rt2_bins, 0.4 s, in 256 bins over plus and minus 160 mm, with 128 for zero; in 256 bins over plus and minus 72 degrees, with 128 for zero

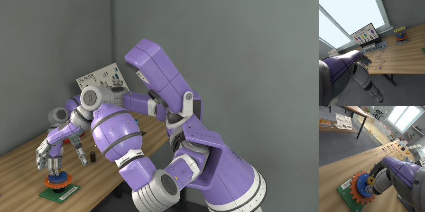R 577 -119 104, -1 0 -100, 17 99 0, 29, tips 15 25 125, 24 69 126, 6 69 125, -10 41 66. L 464 308 378, 0 0 -100, -100 0 0, 96, tips 15 12 123, 21 -106 124, 4 -106 125, -13 -107 122. Base. Camera 267 1314 933, -7 -93 -36, -100 7 1

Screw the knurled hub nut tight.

0 128 128 128 129 128 152 178 128 128 128 128 128 128 128 128 128 128 128 128 128 128 128 128 128 128 0 128 128 128 128 128 128 128 128 128 128 128 128 128 128 128
